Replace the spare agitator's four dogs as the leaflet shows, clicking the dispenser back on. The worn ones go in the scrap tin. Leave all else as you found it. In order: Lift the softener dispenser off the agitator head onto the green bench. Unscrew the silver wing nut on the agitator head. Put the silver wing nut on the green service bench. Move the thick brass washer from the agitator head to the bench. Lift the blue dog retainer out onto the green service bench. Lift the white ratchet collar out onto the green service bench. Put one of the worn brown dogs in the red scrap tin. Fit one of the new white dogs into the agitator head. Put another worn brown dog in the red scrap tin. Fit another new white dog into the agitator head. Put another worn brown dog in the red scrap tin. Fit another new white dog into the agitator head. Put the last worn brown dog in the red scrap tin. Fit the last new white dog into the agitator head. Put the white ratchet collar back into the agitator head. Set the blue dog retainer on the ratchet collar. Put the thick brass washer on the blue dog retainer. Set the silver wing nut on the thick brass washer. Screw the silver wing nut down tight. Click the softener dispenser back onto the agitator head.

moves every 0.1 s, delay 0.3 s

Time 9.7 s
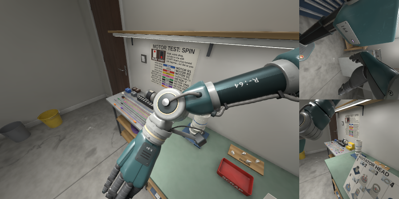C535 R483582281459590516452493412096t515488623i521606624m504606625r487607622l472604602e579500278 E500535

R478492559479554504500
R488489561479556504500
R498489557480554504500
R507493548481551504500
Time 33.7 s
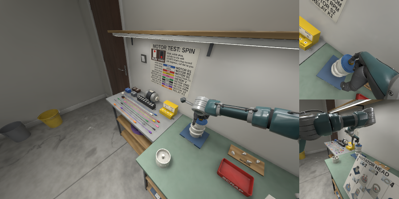C535 R578625365500600500571500571049t515504623i517592624m506543574r490541566l479539559e606549282 E500535

R512499499i498500500
R511499503i498502500
R509499507i498504500
R506499510i498506500
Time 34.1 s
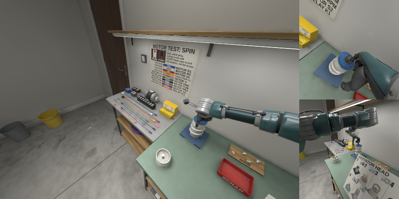C535 R582625362500600500571500571045t515504623i516584624m506543574r490541566l479539559e609550278 E500535

R502500511t501500500i499507499
R498500512i500508499
R495499511i500508499e492497510
R491498510i501506500
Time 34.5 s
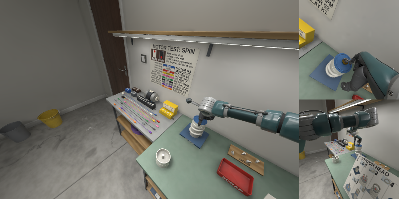C535 R586625366500600500571500571045t515504623i514584625m506543574r490541566l479539559e608551279 E500535

Ri501504500
R495499501i502502500
hold
Ri502499500
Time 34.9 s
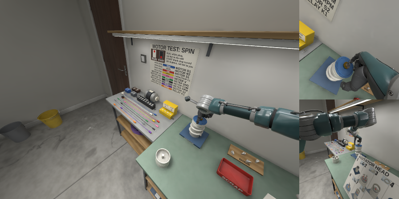C535 R585625370500600500571500570048t515504623i513591624m506543574r490541566l479539559e606550282 E500535

Ri502498500
hold
R497499499i502497501
R492499500
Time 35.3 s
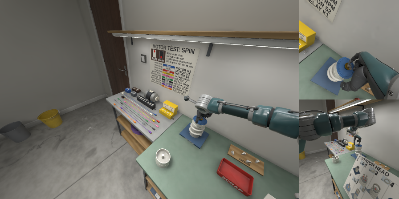C535 R584625370500600500571500570049t515504623i514593623m506543574r490541566l479539559e605550283 E500535

R488499500i502497501
R486499498i501496501
R487499494i501495500
R489499491
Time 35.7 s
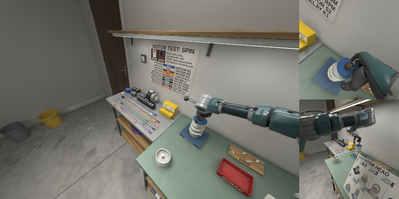C535 R583625370500600500571500570049t516504623i515592624m506543574r490541566l479539559e605550283 E500535

R492499488i501494500
R496498486i500494500
R500499486
R504499487
